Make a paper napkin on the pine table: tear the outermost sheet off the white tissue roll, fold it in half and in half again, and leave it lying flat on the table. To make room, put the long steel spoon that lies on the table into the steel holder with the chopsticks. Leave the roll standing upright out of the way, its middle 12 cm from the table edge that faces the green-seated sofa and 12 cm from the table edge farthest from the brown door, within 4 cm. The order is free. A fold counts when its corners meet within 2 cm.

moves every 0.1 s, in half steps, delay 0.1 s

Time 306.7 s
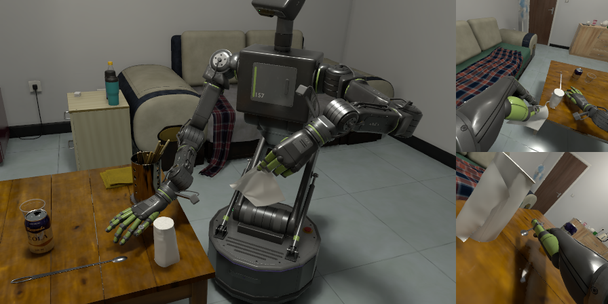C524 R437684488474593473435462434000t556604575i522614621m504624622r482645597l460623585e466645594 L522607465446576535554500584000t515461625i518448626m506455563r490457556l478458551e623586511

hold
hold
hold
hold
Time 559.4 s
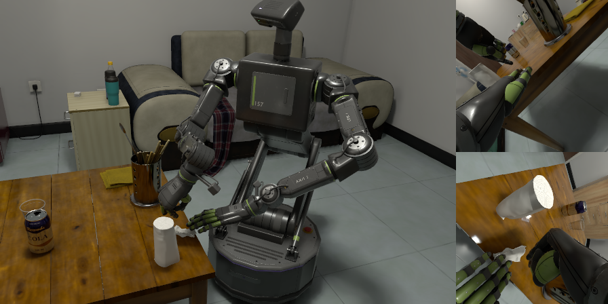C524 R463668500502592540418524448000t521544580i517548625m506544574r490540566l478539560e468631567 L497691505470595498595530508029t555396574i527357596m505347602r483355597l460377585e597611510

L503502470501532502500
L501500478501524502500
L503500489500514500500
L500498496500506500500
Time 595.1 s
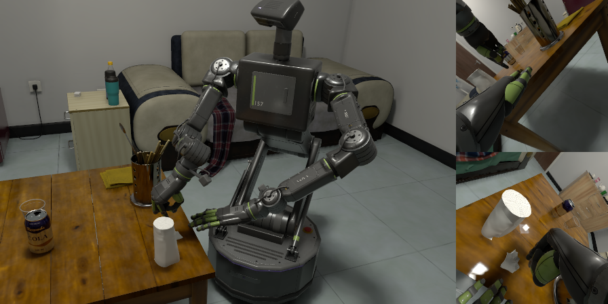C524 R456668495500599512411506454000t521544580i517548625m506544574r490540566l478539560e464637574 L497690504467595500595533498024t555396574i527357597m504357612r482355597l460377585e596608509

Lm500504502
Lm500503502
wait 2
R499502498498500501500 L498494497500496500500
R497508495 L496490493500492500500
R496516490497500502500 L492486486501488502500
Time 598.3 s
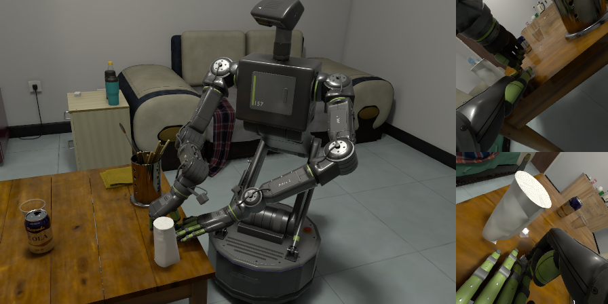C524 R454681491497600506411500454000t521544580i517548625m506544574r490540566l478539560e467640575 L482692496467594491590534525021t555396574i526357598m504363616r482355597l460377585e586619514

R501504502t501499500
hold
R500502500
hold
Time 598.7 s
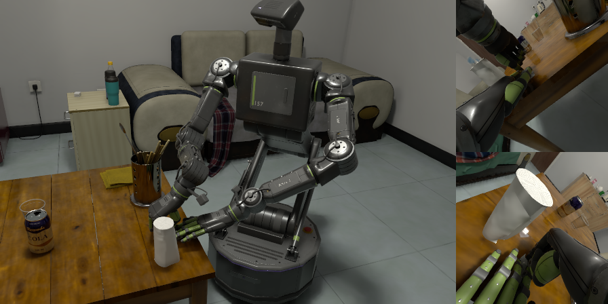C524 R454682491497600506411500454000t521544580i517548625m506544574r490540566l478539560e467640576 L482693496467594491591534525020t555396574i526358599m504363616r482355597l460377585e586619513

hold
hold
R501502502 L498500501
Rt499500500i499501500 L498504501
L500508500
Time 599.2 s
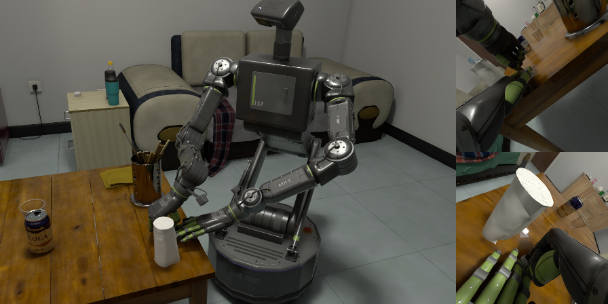C524 R453682491497600506411500454000t522544580i517547624m506544574r490540566l478539560e467640575 L482693496467594491590534525020t555396574i526358599m504363616r482355597l460377585e586619514

L503512501
Ri499503501 L503510501
R501502502
R501504502 L501502502
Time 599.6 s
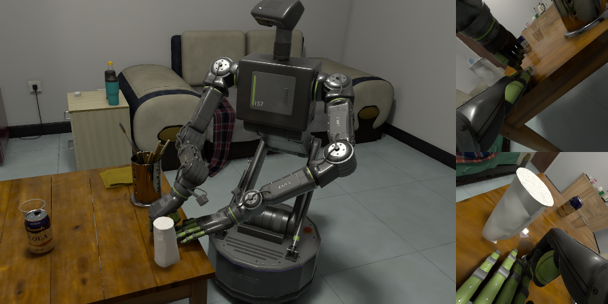C524 R454682491497600506411500454000t521544580i517547624m506544574r490540566l478539560e467640575 L482694496466594491590535525023t555396574i527357597m505359613r482355597l460377585e586621515

R501504502i499503501
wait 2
L501504502
Ri499503501 L498504501
R501502502 L497502502
L494502501
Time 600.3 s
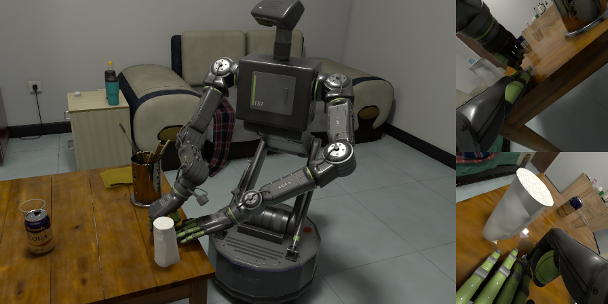C524 R454682491497600506411500454000t521544580i517547624m506544574r490540566l478539560e467640575 L481694496466594491590535525023t555396574i527357597m505359613r482355597l460377585e586622515

Ri499503501 L492502503
Rt501500500 L490502504
Ri499503501 L490502504
L494502501
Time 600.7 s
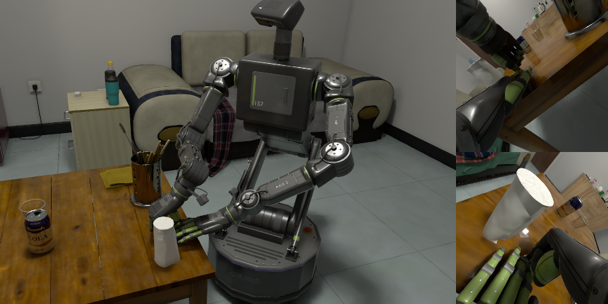C524 R454682491497600506411500454000t521544580i517548625m506544574r490540566l478539560e467640575 L479694496466594491590535525023t555396574i527357598m504359613r482355597l460377585e584621515

L496502500
hold
hold
R501494502i499504501
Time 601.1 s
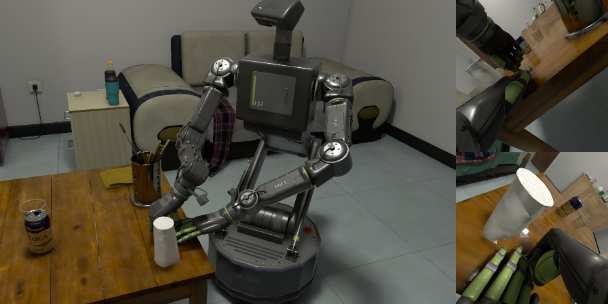C524 R454682491497600506411500454000t522544580i517548624m506544574r490540566l478539560e467640575 L478694496466593491590535525022t555396574i527357598m504359613r482355597l460377585e583621515

R499490503t499500500
R497482502i500501500 L501502502501500497500
R497474502i500499500
R492466503
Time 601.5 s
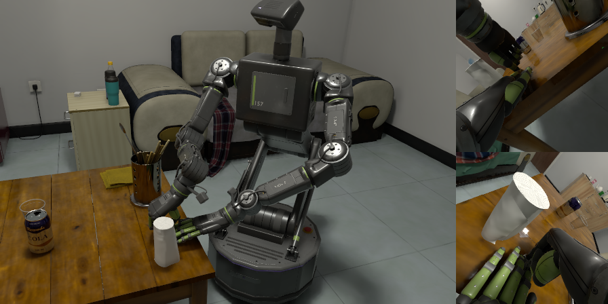C524 R453679491497600506411500454000t521544580i517548624m506544574r490540566l478539560e467640575 L478694496466593491590535525023t555396574i527357597m504359613r482355597l460377585e583621515

R489464502
R489470502
R491476501
R494486501
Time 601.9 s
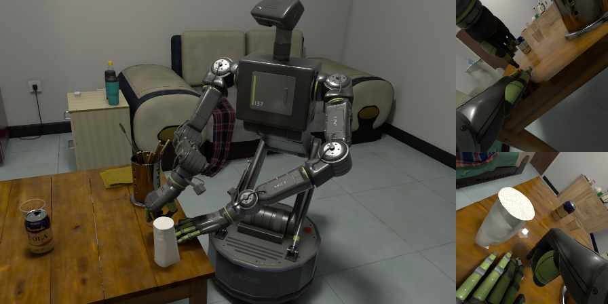C524 R451673491497600506411500454000t521544580i517548625m506544574r490540566l478539560e465638575 L478694496466594491590535525023t555396574i527357597m504359613r482355597l460377585e583621515

hold
hold
L501496502
L501492502
L501484502
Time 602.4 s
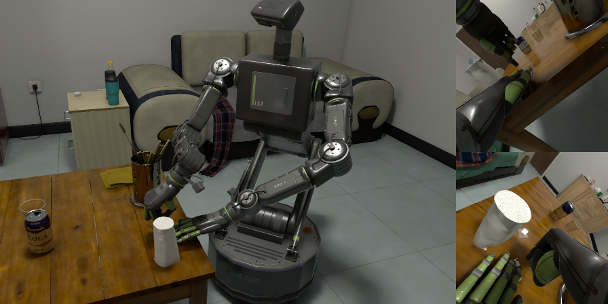C524 R451672491497600506411500454000t521544580i517548625m506544574r490540566l478539560e464638575 L478694496466594491590535525022t555396574i527357597m504360614r482355597l460377585e583621515

L502476503
L503478505500498500500
L503488505
hold
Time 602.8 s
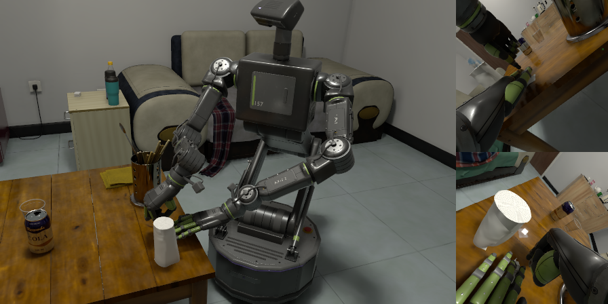C524 R451672491497600506411500454000t521544580i517548625m506544574r490540566l478539560e464638575 L478690497467594491590535525021t555396574i527357597m504363616r482355597l460377585e583618513

hold
Lm500487490
hold
Lm500490491
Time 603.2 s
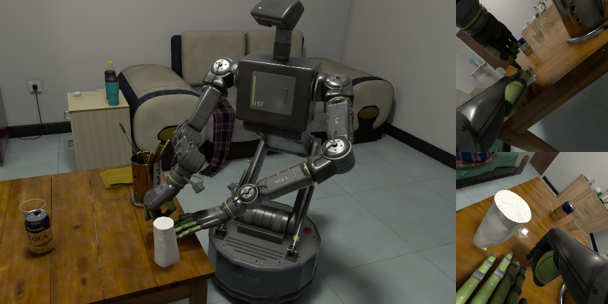C524 R451672491497600506411500454000t521544580i517548625m506544574r490540566l478539560e464638575 L479690497467594491590535526025t555396574i527357597m504355610r482355597l460377585e584618513

Lm500494494
hold
hold
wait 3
L503498508500494500500
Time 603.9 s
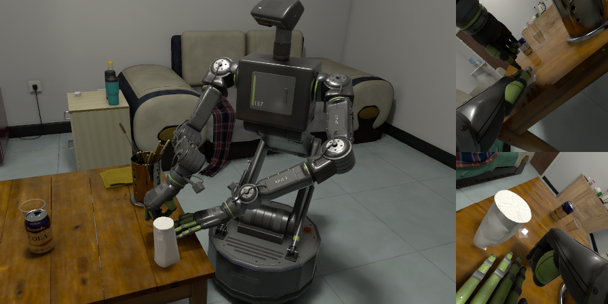C524 R451672491497600506411500454000t521544580i517548625m506544574r490540566l478539560e464638575 L479690497467594491590535526029t555396574i527357597m504346602r482355597l460377585e584618513

L504498518500488500500
L509498530500480500500
L512498538499472498500
L513500544501466497500
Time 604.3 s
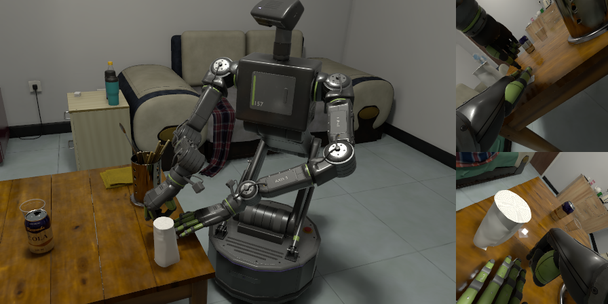C524 R451672491497600506411500454000t521544580i517548625m506544574r490540566l478539560e464638575 L480690500468594488588534534029t555396574i527357597m504346602r482355597l460377585e587623515

L514500545502466499500
L514500545500466500500
L514498541499468498500e490534525
L508498532501476497500
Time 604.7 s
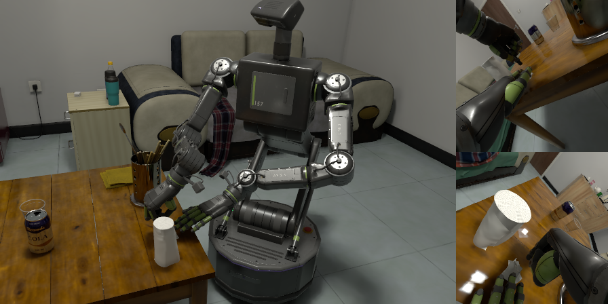C524 R451672491497600506411500454000t521544580i517548625m506544574r490540566l478539560e464638575 L483690510473594481576533555029t555396574i527357597m504346602r482355597l460377585e589634522

L505498520500484500500
L504498510
hold
hold
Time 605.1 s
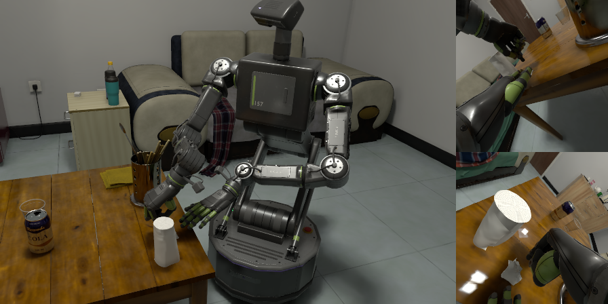C524 R451672491497600506411500454000t521544580i517548625m506544574r490540566l478539560e464638575 L484690515476594478568533565029t555396574i527357597m504346602r482355597l460377585e587638525

R504502500 L497502495498500497500
R506508499 L493504488497500495500
R511516498 L486506481494500494500
R514518496 L483510476492500495500
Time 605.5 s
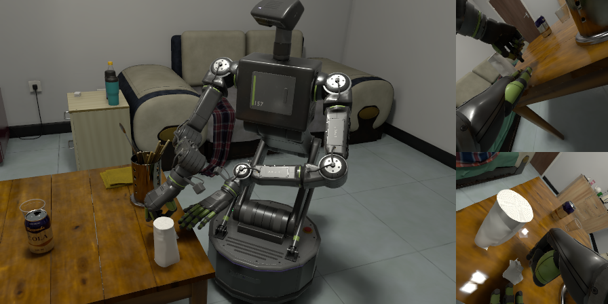C524 R451673491497600506411500454000t521544580i517548625m506544574r490540566l478539560e465638575 L483691513478595476569532564029t555396574i527357597m504346602r482355597l460377585e586638525

R512520497 L485512479492502495500
R509518499 L489512483493500497500
R504516500 L494512490496500498500
R501514502 L498514497
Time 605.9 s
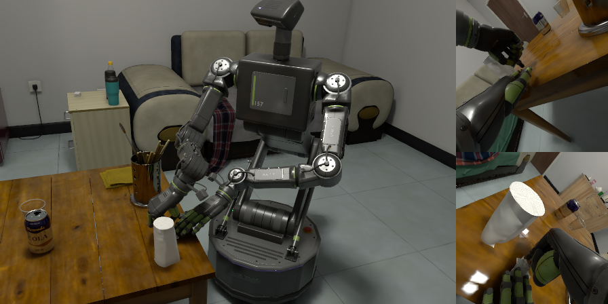C524 R454678490497600506411500454000t521544580i517548625m506544574r490540566l478539560e467639574 L480693508481594471571533563029t555396574i527357597m504346602r482355597l460377585e581637526

R501512502 L500514500
R501508502 L501510502
Le497498499
hold
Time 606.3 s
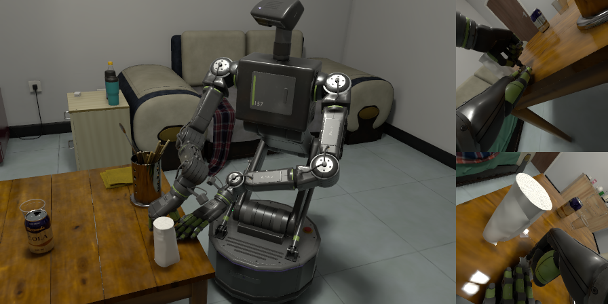C524 R454681490497600506411500454000t521544580i517548625m506544574r490540566l478539560e468640575 L480697508482594471571533562029t555396574i527357597m504346602r482355597l460377585e580639527

hold
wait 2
R500498500
R500502500
R501504502
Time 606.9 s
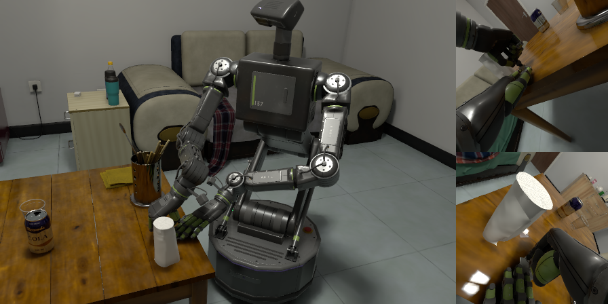C524 R454681490497600506411500454000t521544580i517548625m506544574r490540566l478539560e468640575 L480697508481594471571533562029t555396574i527356597m504346602r482355597l460377585e580638527

R501504502
R501504502
hold
hold
R503506501 L500502500
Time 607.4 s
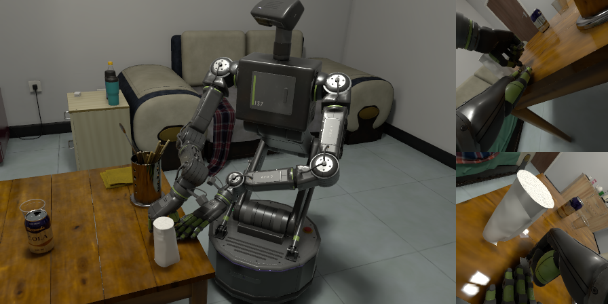C524 R453682490497600506411500454000t521544580i517547624m506544574r490540566l478539560e468640575 L480697508481594471571533562029t555396574i527356597m504346602r482355597l460377585e580638527

L500506500
L501510502
L501514502
L500512500
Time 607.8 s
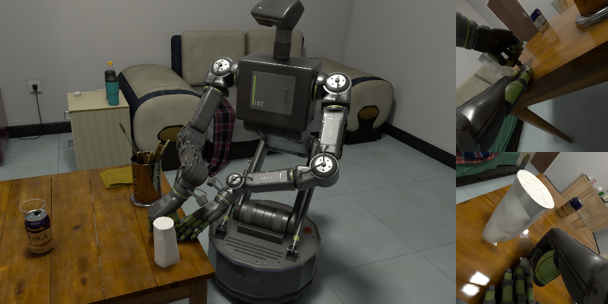C524 R453682490496600506411499455000t521544580i517547624m506544574r490540566l478539560e468640575 L480698508481594471571534562031t555396574i526355595m504345600r482355597l460377585e580639527

Li501503503m501503503
Li501504504m501504504
L503504501i501505505
Ri500502501 Lm501504505
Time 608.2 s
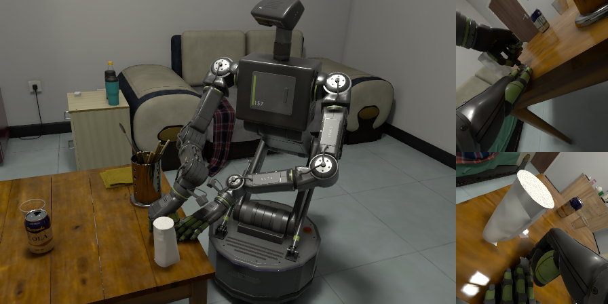C524 R453682490496600506411499455000t521544580i517547624m506544574r490540566l478539560e468640575 L479698508480593470570535562031t555396574i526354594m504345599r482355597l460377585e580639528

Li501505506m501505505
Li501505506m501505505
Li501506507m501505506
Ri499503501
L504508500502502496500m501505506
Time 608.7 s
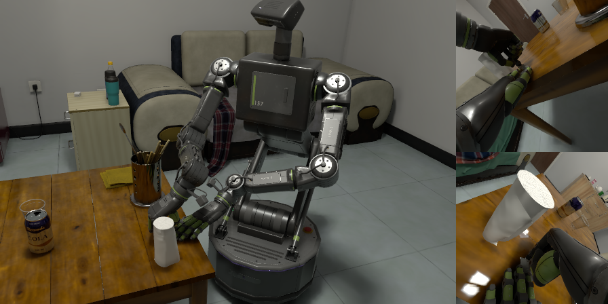C524 R453682490496600506411499454000t521544580i518547624m506544574r490540566l478539560e468640575 L479698508480593470570535562030t555396574i526355595m504346600r482355597l460377585e580639528

L509508495502510496500i501506507
L514508489502520496500
L517508482502528496500
L518508480501532494500m501505505
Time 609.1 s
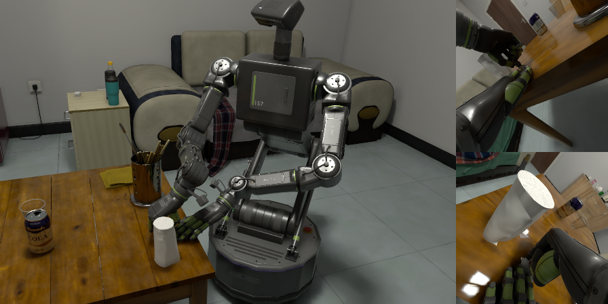C524 R454682490497600506411499454000t521544580i517547624m506544574r490540566l478539560e468640575 L480698506477593471575536556030t555396574i527356596m504346601r482355597l460377585e583638526

Ri499503501 L520508478501534494500
L519508477504536495500i500506507m501504505
L516510476504536495500
L515510474501534494500
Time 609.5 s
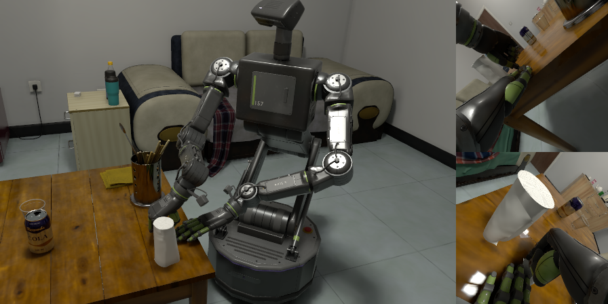C524 R454682490496600506411499454000t521544580i517548624m506544574r490540566l478539560e468640575 L483698502471593477586536536029t555396574i527356596m504347602r482355597l460377585e588632520

L514508473501534494500i500507507
L510508475501532494500i500507506
L509508480501526494500i500507506
L508510486501518494500
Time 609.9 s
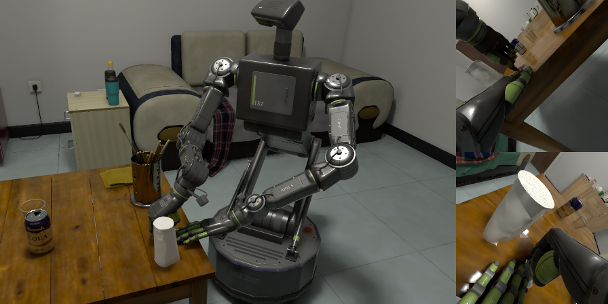C524 R454682490496600506411499454000t521544580i517548624m506544574r490540566l478539560e468640575 L485698496466593485592536513029t555396574i527356597m504347603r482355597l460377585e588624516

Ri499504501 L506510494501510494500
hold
Li500506507m500504504
R501504502
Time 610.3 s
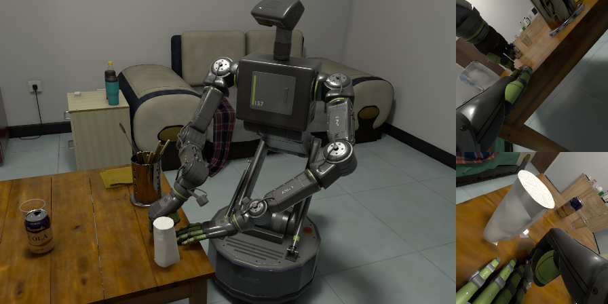C524 R454682490497600506411499454000t521544580i517547624m506544574r490540566l478539560e468640575 L485698494465593489593536505029t555396574i527357596m504347602r482355597l460377585e586621514

R500498500500500500500
R500494500i499505502 L504508500i501506507
R500488500 Lm501504504
R499478498i500501500
R500470496i500497499
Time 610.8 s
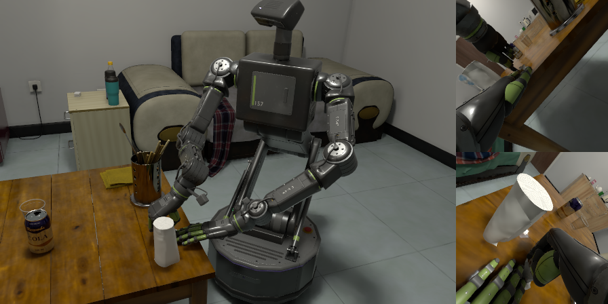C524 R454680490496600506411500454000t521544580i517551626m506544574r490540566l478539560e468640575 L485698494465593489593536505029t555396574i527356597m505347602r482355597l460377585e586621514

R499464491
R498462489i500497499 L504506502m500503503
R498468489i500499500
R501478494 Li500506506
